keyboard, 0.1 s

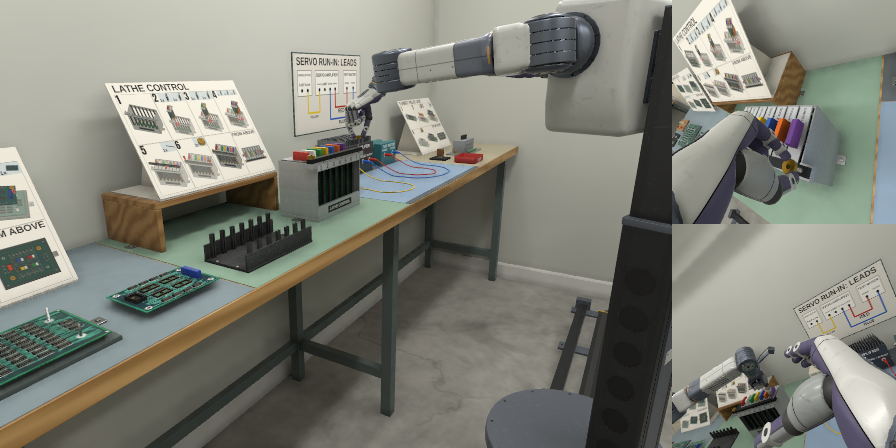R 506 -17 1577, -78 23 -58, -62 -31 72, 96, tips 15 -12 123, 21 106 124, 4 106 125, -13 107 122, -28 104 102. L 65 174 1510, 0 100 -1, 98 0 17, 7, tips 15 -30 124, 16 -60 125, 6 -45 62, -10 -42 56, -22 -42 51. Base. Camera 1216, 0 29 96, 100 1 0

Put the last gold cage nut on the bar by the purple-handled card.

L> f1 x7
